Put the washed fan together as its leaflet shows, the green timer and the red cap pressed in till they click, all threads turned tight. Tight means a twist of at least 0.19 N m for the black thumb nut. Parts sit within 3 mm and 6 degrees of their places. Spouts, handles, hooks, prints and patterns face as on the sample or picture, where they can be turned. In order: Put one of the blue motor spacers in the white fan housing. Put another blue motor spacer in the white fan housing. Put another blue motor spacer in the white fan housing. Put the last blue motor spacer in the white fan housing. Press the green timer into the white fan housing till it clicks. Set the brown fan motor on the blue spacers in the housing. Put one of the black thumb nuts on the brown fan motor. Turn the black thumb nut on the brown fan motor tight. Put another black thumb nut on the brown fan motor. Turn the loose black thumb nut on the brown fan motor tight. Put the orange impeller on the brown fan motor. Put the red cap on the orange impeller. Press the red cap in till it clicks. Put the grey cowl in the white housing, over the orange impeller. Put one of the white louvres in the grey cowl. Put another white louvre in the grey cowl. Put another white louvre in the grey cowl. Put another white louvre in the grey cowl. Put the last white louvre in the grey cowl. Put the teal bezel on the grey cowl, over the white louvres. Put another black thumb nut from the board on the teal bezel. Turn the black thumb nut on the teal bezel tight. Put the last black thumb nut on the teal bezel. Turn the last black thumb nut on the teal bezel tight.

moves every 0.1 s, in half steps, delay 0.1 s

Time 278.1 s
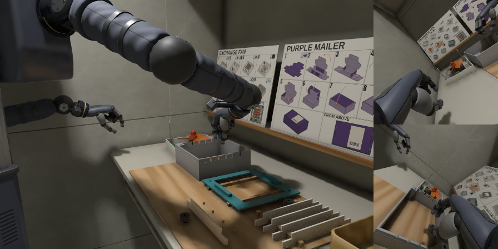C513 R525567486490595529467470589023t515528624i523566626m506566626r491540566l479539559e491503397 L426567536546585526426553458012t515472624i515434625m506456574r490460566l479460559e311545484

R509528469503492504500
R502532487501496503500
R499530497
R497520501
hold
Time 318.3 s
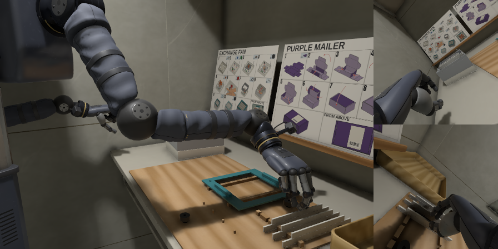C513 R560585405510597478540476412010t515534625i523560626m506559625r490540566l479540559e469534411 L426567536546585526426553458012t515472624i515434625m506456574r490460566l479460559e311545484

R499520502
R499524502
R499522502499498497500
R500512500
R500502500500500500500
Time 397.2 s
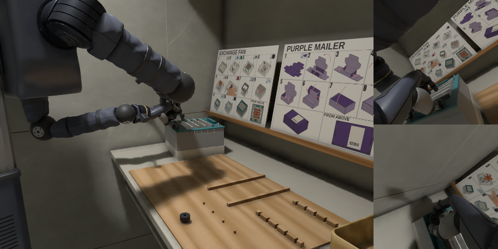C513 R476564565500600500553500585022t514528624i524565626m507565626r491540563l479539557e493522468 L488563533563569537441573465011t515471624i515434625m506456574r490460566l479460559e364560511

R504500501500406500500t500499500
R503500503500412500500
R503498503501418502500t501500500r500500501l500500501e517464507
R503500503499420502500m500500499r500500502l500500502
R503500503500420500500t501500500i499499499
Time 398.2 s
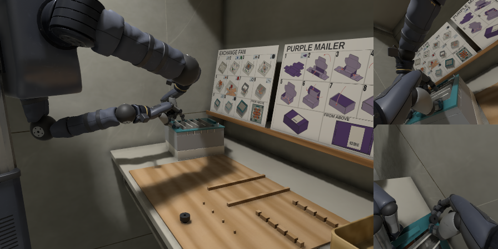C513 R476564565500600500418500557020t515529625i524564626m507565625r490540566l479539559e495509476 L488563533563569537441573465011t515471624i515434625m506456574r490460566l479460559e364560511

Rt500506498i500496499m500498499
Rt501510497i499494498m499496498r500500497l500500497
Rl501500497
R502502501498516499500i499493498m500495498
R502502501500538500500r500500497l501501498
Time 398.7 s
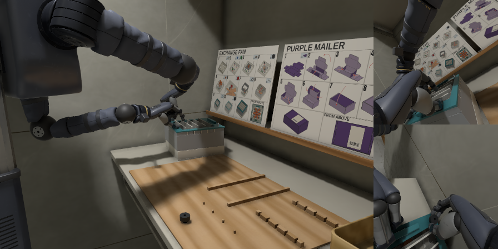C513 R476564565500600500414500551018t515530624i524563626m506564625r490540564l479539557e494509478 L488563533563569537441573465011t515471624i515434625m506456574r490460566l479460559e364560511

R502502501500560500500t501510497l501500498
R502502499500574500500r500500497l500500498 Lt498522502
R502502499500580500500t502511497i499493498m499494498r500500497l500500498e525514453
R502502501499582502500t502512497m499493498l500500498e507528464
R502502501501582502500i498492498r500501497l500501498
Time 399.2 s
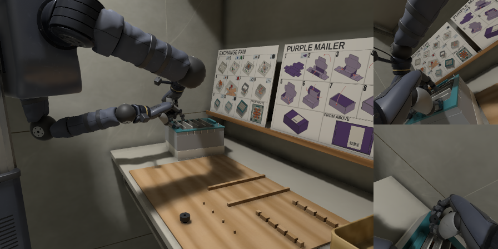C513 R476564565501600500455501589017t514531624i524562626m507564625r490540560l479540554e500512466 L488563533563569537441573465011t515471624i515434625m506456574r490460566l479460559e364560511

R502502501500584500500t503512497l500501498
R502502501498590499500m500492497
R502502501500596500500t502511497m500493497r500501499
R502502501500588500500t501505499i499496499m500497499
R502502501498570499500t499500500i500501500m500501500r500500501l500500501 Lt498522501
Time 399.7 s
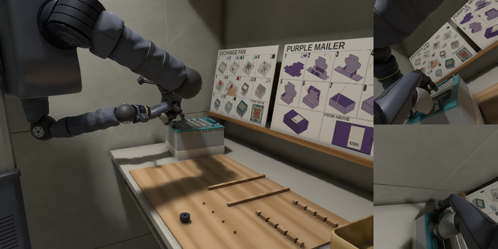C513 R476564565500600500535500594017t515531624i524563626m506564625r490541557l478541552e496520466 L488563533563569537441573465011t515471625i515434625m506456574r490460566l479460559e364560511

R502500501498526499500t499498500i500502500m500502500r500499501
R502500499498476499500t500497500i500503500m500503500
R504502499500438500500t500497500i500503500m500503500
R502502499500412500500
R502500501500404500500t500499500i500502500e540464477
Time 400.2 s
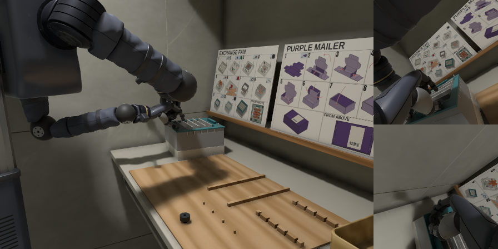C513 R476564565500600500541500591024t514528624i524566626m506567626r490540558l478541553e495521467 L489563533563569537441573465011t515471624i515434625m506456574r490460566l479460559e364560511

R503498503500410500500
R503498503501418502500
R501500502501420502500r500500502l501498503e505472518
R501500502499420502500t501499500i500500499m500499500r500501504
R501500502500420500500t501501500i500497499m500498499r500499506l501499507
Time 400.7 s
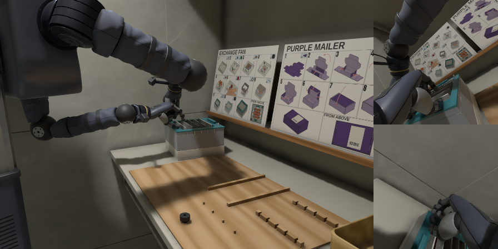C513 R476564564500600500460500592026t514527624i524568626m506569626r490540558l478540553e501512465 L489563533563569537441573465011t514471624i515434625m506456574r490460566l479460559e364560511

R501502504500426500500t501505500i500492499m500494499r500500506e470486550 Lt499521501
R501502502500436500500t500504500i500495500m500494500
R501502502500472500500t500504500i500495500l500500501
R502502501500518500500t500501500i499499500m500500499
R502502499500552500500t500507498i499497499m500499499r500500499l500500498
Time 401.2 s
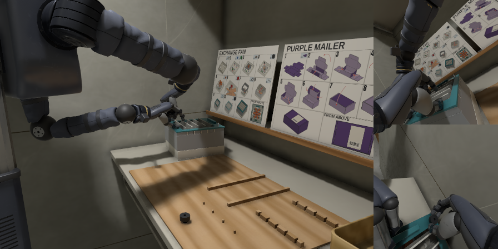C513 R476564565500600500417500556020t515529625i524563626m506564626r490540566l479539560e495509476 L488563533563569537441573465011t515471624i515434625m506456574r490460566l479460559e364560511

R502502499500572500500t501512496i499495498m500497497r500500497e536502448
R502502501502578501500t501512496m499494498l501500497e527510452
R502502501502580501500t501511497i499493498m499492497r500500497e510528461
R502500501500582500500r500500497l501501497
R502500501500582500500
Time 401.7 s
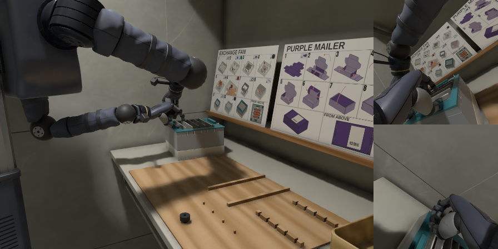C513 R476564565500600500467500594017t515532624i524562625m506565625r490540563l479539557e501513465 L489563533563569537441573465011t515471623i515434625m506456574r490460566l479460559e364560511

R502502501500588500500r500500497l500500498
R502502501500596500500r500500497l500500498
R504500501500590500500t500505499i499497499m500496499r500500499l500500499
R504500501500574500500t500499500i500499500m500499500r500500501l500500501
R502500499500536500500t500499500i500502500m500502500
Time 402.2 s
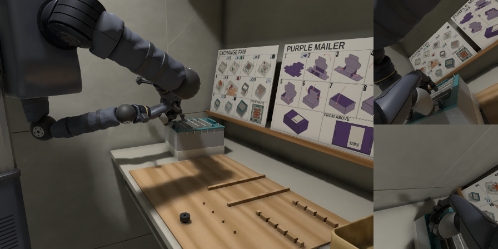C513 R476564565500600500547500588017t515532624i524562625m506565625r491540559l479540554e495520468 L488563533563569537441573465011t515471623i515434625m506456574r490460566l479460559e364560511

R502500499498486499500t500498500i500503500m500503500
R504500499498444499500t500498500i500503500r500500501
R504500499500416500500 Lt498520502
R502500501500404500500m500499500
R501500502500410500500m500499500
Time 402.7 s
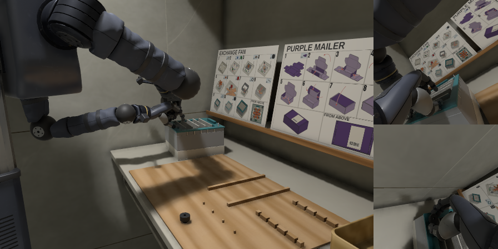C513 R476564564500600499528500596023t515528624i524567626m506568625r491540561l479540555e497519465 L489563533563569537441573465011t515471623i515434625m506456574r490460566l479460559e364560511

R499500502501418502500e518468501
R501500502501420502500
R503500503501420502500
R501500502499420502500
R501500502500424500500t500504500i499499500m500495500r499500505l500499504e477480549
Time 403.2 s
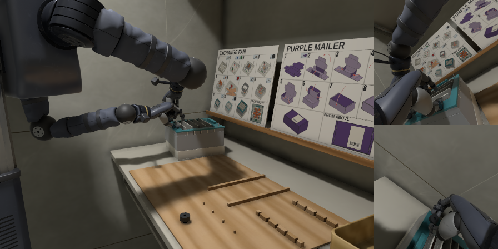C513 R476564564500600499451501587023t515528624i524567626m506567625r491540561l479540555e500512467 L489563533563569537441573465011t515471623i515434625m506456574r490460566l479460559e364560511

R501502502502432501500 Lt500520503
R501502502502458501500m501500500
R500502500500504500500t500499500i500498500m500499499
R502502501500544500500t500505499i500496499m500497499r500500499l501500499 Lt499520502
R502502499500568500500r500500497l501500497e536500450
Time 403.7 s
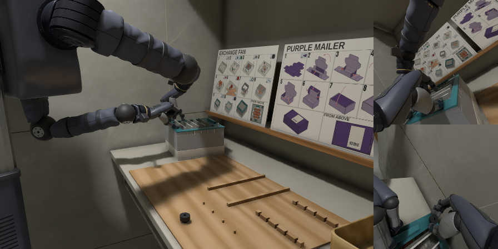C513 R476564565500600500419500559021t515530624i524566626m506566625r490540566l478539559e496509475 L488563533563569537441573465011t515471625i515434625m506456574r490460566l479460559e364560511

R501502498500578500500m500496499e531502451 Lt499521501
R500502500500580500500t501506498i499497499m500495498r500500497e510530459 Lt499521501
R500502500502584501500t502507498i499496499m500494498r500500497l501501497e490554470
R502502501500586500500t503509498i499496499m500493498
R502502501500592500500t503509497i499495498m500492497r500500497 Lt498521502
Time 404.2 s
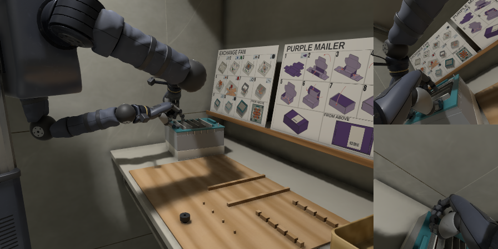C513 R476564565500600500478500598018t514531624i524564625m506565626r490540562l479539556e500516464 L488563533563569537441573465011t515471624i515434625m506456574r490460566l479460559e364560511

R502502501500598500500t502510497r500501497l500500498
R502500501501592498500t501505498i499497499m500496498r500500499l500500499
R502500501501576498500t499500500i500499500m500499500r500500501l500500501
R502500501500542500500t499498500i500501500m500502500 Lt498521501
R502500501498492499500t499497500i500503500m500503500
